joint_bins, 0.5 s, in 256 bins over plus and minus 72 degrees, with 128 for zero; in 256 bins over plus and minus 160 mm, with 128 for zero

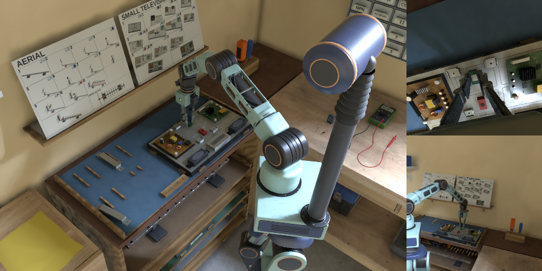R joints 47 66 -9 64 11 51 -25, 424 -497 56, 1 0 -100, -55 -84 0, 21. Torso joints 439. Base. Camera 172 936 1299, 9 -73 -68, -99 -14 1

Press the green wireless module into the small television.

128 128 128 128 128 128 128 66 129 128 128 128
